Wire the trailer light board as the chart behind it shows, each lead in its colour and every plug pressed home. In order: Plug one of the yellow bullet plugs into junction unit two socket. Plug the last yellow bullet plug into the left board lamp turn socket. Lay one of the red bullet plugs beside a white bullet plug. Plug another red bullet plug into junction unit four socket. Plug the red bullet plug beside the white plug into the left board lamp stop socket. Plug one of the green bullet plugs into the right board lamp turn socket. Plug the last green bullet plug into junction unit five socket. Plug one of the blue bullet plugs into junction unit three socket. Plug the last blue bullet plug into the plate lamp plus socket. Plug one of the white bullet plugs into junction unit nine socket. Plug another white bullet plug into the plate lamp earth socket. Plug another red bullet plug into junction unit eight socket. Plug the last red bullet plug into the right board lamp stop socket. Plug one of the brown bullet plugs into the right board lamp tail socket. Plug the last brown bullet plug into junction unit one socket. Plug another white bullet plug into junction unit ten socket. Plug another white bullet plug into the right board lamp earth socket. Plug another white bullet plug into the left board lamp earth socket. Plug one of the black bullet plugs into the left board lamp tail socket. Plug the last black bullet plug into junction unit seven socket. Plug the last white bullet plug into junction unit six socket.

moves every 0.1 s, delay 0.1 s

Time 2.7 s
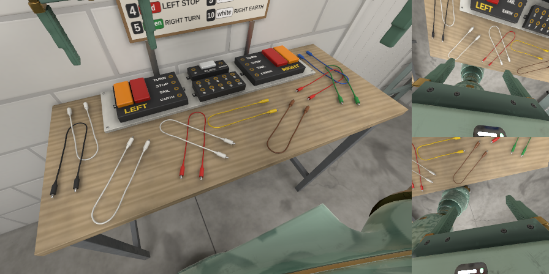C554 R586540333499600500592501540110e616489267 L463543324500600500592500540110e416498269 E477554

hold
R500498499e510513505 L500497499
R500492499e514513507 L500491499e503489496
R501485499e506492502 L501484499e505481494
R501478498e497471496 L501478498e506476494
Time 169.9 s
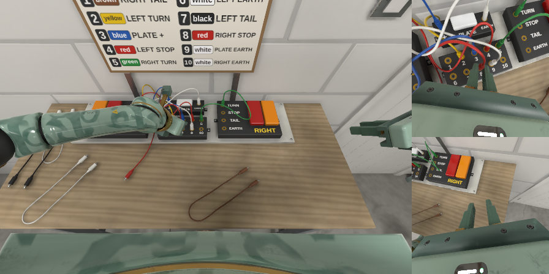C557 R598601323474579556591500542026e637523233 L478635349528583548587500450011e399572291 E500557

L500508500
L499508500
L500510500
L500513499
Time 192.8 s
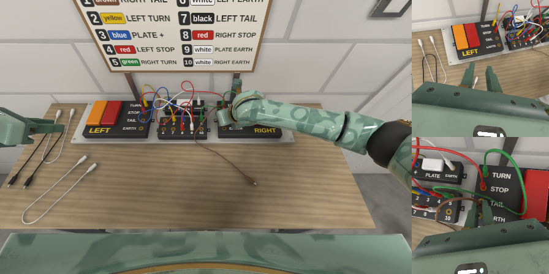C557 R516634359481583552594500534011e589576296 L402600323526579556591500458026e361537228 E500557

hold
R499499500
hold
R500500500
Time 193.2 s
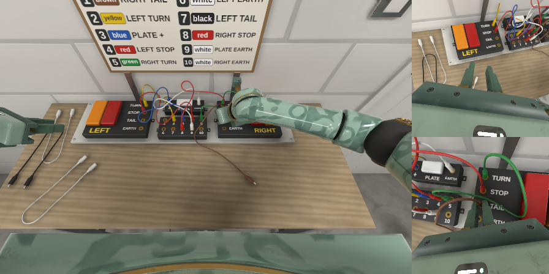C557 R516634359481583552594500534011e589576296 L402600323526579556591500458026e361537228 E500557

hold
hold
R499500500
R498501501
R499502501
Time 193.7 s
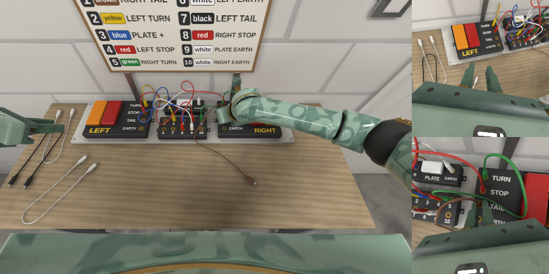C557 R515634360481583552594500534011e588576296 L402600323526579556591500458026e361537228 E500557

R500503501
R500504500
R500506499
R501510499
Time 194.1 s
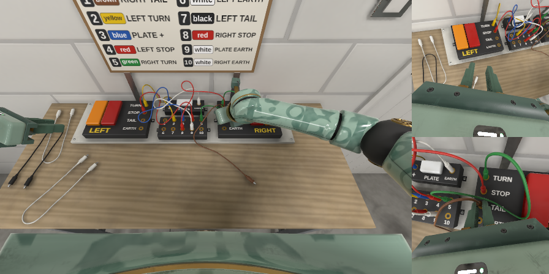C557 R515636360481583552594500534011e587577296 L402600323526579556591500458026e361537228 E500557

R500512500
R500513500
R500515500
hold
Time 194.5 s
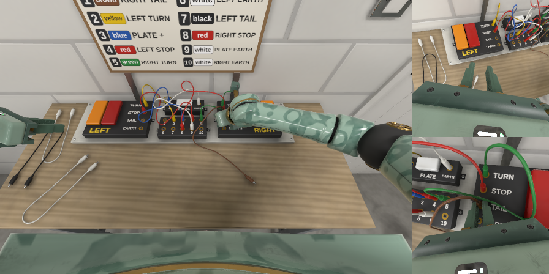C557 R515639361481582554594500534011e587579296 L402600324526579556591500458026e361537229 E500557

R501513500
hold
hold
R500506500e498497503
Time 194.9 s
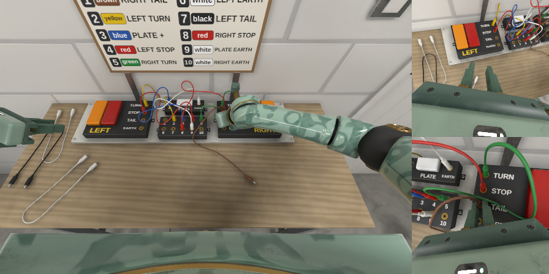C557 R515639361480582554594500534011e587579296 L402600324526579556591500458026e361537229 E500557

R500500500
R500498500
hold
hold
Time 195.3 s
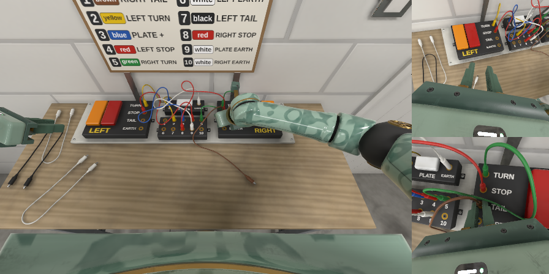C557 R515639360481583552594500534011e587577296 L402600323526579556591500458026e361537228 E500557

R500498500500500500515
hold
hold
hold
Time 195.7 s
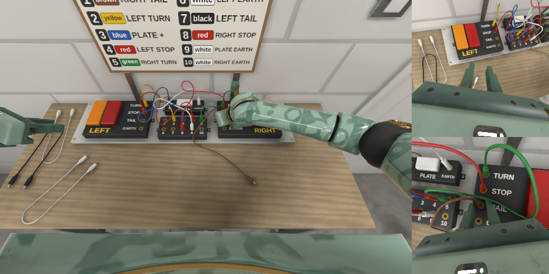C557 R515638360481583552594500534026e587577296 L402600323526579556591500458026e361537228 E500557

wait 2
R502489494 L514503499497498501500
R505477488 L529506497494496502500
R509467484 L541509496491493504500
R512462480 L547510495489491505500
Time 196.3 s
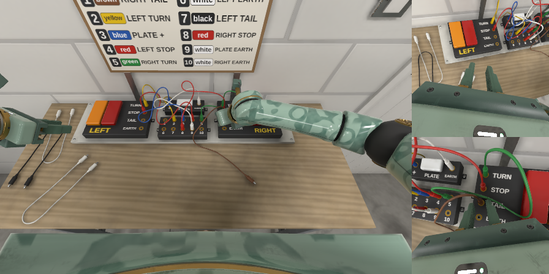C557 R517632356481583552594500534026e593574295 L411603322522583551592499462026e361538238 E500557

R518462478501500500500e528481494 L548509495488489504500
R525465479 L546509494487489504500
R533471479500499501500 L544509493485489504500e522502567
R539478480500498501500 L541508493485488503500e528498563
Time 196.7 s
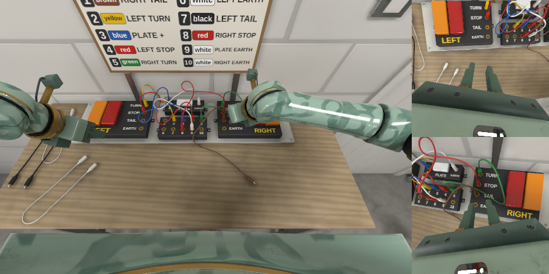C557 R526616347480582553594500535026e607566290 L432607320509593536597500476026e368541266 E500557

R542484482 L539507494486488502500e532497556
R544488484501499500500 L538507493485489501500
R546491484501498500500 L538507493485489501500
R547493484501498501500 L538506493485489500500
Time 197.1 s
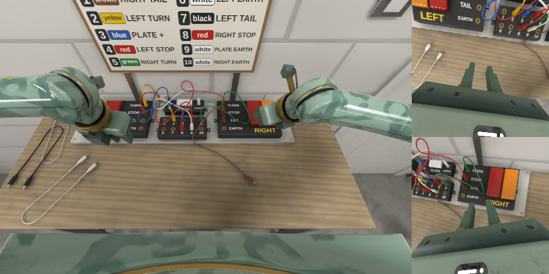C557 R545609340479581554593500537026e623558275 L448610317501599515600500494026e383539289 E500557

R547493485 L537506493485489499500
R546493485501498500500 L536506493485489499500
R545493485501498500500 L536505494485490498500
R546493485 L537505494485489497500
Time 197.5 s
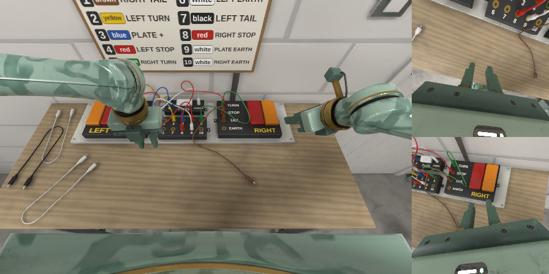C557 R565606333476580555592500540026e635547255 L465613314500600492599500511026e398540301 E500557

R547493485501499501500 L537505493486489497500
R546493485501498501500 L537505494486489496500
R544493485 L537505494486489495500
R540494487500499500500 L537505494486489495500
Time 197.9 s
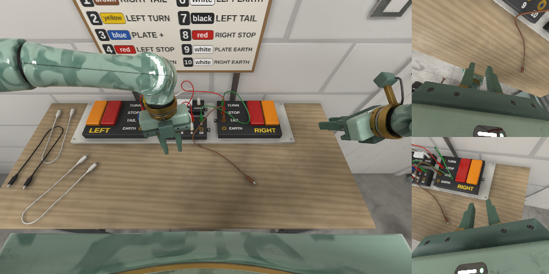C557 R586603327475579556591500541026e638536237 L481616312508595471596500528026e411544307 E500557

R531495490 L539505494486489494500
R521497493 L539504495487489494500
R510499496 L540505495487489493500
L542506495487489492500
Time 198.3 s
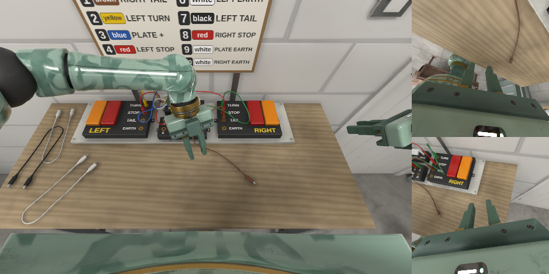C557 R598601323474579556591500542026e638531230 L497617309520587455591501542026e420549309 E500557

R499500500 L544507495488489492500
L546509495488489492500
L547514496489489491500
L546521496490489491500
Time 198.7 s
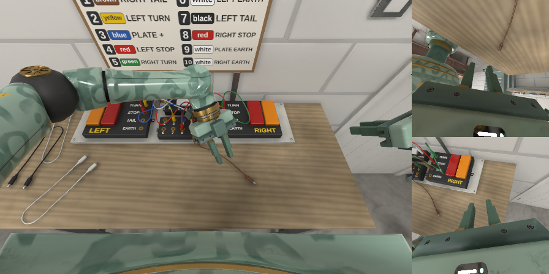C557 R598601323474579556591500542026e638531230 L519621307540572443581501558026e436563308 E500557

L540529497491490491500
L532535498492492492500e531539477
L519530498496494495500e523530481
L510523498499497498500e516517486
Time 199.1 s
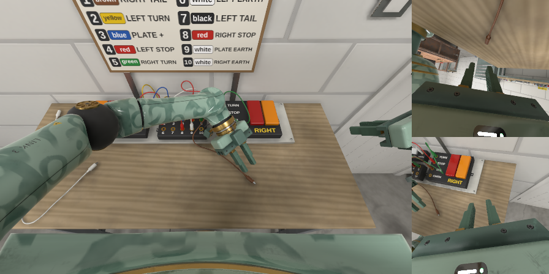C557 R598601323474579556591500542026e638531230 L536634306555558440573501568026e449578300 E500557

L504513500e510508492
L501506500e504505496
hold
L499501500
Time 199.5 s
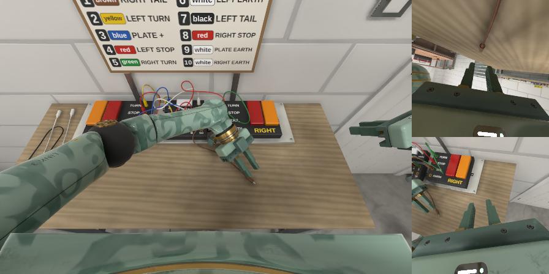C557 R598601323474579556591500542026e638531230 L537639306557557441572500569026e452581298 E500557

hold
hold
L500510496501499501500
L499521492502498502500
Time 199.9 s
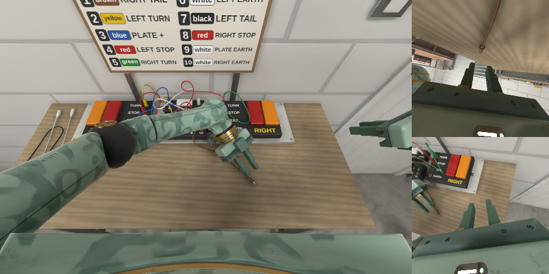C557 R598601323474579556591500542026e638531230 L537641305557558442572500570026e452581297 E500557

L499523493
L499521496501499501500
L500516498
L500511499
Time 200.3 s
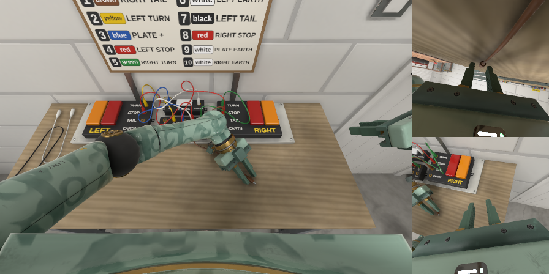C557 R598601323474579556591500542026e638531230 L537650303557560443570500571026e455585294 E500557

hold
R501500500 L500506500
hold
hold
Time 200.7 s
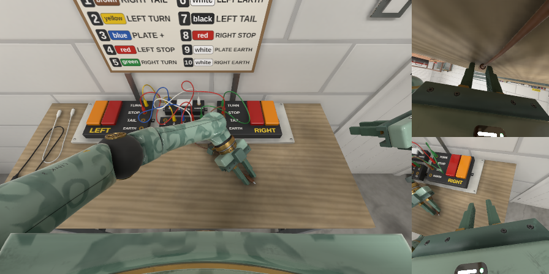C557 R599601323474579556591500542026e638531231 L538650303557559443571500571026e456585294 E500557

L500504500501500501474
L500502500
hold
hold
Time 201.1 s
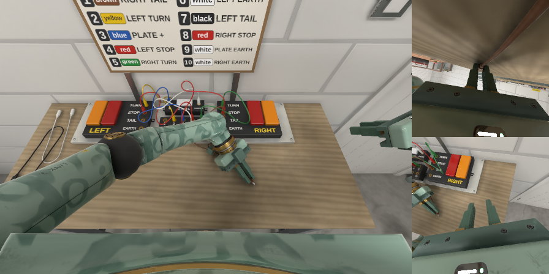C557 R599601323474579556591500542026e638531230 L537650303557559443571500571011e455585294 E500557

L500502500501500501500
hold
hold
hold
L500489500
